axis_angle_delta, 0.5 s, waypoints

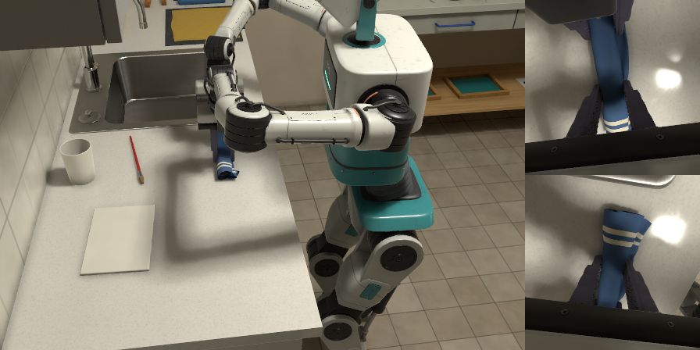R 423 -116 24, 2 14 -99, -100 -8 -3, 35. L 414 -22 24, 3 -14 -99, -100 -8 -2, 35. Base. Camera 354 1242 923, -3 -79 -61, -100 4 0

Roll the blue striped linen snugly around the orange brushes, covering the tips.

right position: -0.1 0.0 -0.3; rotation: -0.22 0.94 -0.27 1.6; gripper: 3.3
left position: 0.0 0.0 -0.2; rotation: -0.16 0.99 -0.01 1.4; gripper: 3.4
base: 0.0 0.0 0.0
